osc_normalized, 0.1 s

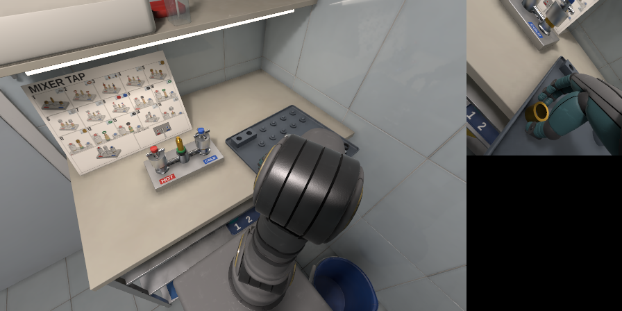R 265 -207 23, 0 0 -100, 100 8 0, 38, tips 13 14 104, 20 65 105, 5 65 106. Base. Head -34 50. Camera 3 115 592, 53 -36 -76, -56 -83 0

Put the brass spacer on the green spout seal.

[0.000, 0.000, 0.000, 0.000, 0.000, 0.000, 0.28, 0.000, 0.017, 0.000, 0.000, -0.013, 0.000, 0.000, -0.019, -0.003, 0.000, 0.000, 0.000, 0.000, 0.000]
